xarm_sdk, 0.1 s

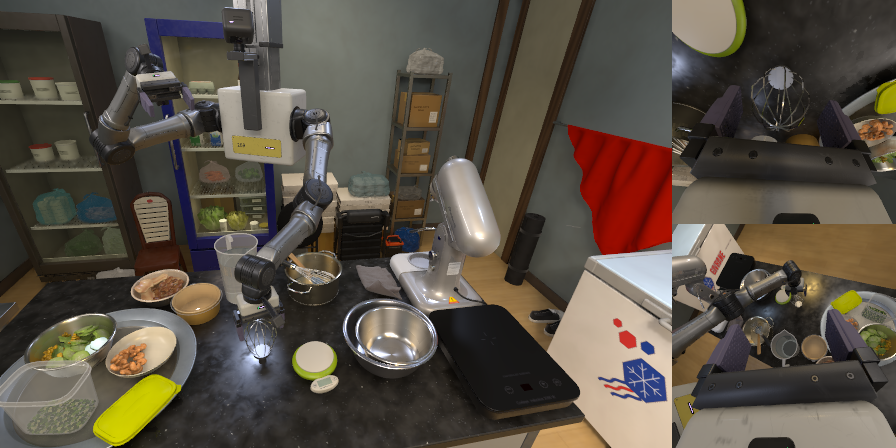R 480 -39 1439, 43 73 -53, 82 -56 -10, 94. L 686 280 932, 0 0 -100, 66 -75 0, 94. Base. Camera 1267 606 1569, -87 -20 -45, -24 97 4
right.set_servo_cartesian([479.8, -39.1, 1439.4, -169.8, -57.3, 47.0])
right.set_gripper_position(850)
left.set_servo_cartesian([686.3, 279.7, 932.4, 179.9, -0.1, 41.7])
left.set_gripper_position(850)
base.move(0.0, 0.0, 0.0)

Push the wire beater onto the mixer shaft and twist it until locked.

right.set_servo_cartesian([479.5, -39.0, 1438.9, -169.7, -57.2, 47.0])
left.set_servo_cartesian([672.6, 270.7, 920.4, 180.0, -0.1, 42.2])
base.move(0.2, 0.0, 0.0)
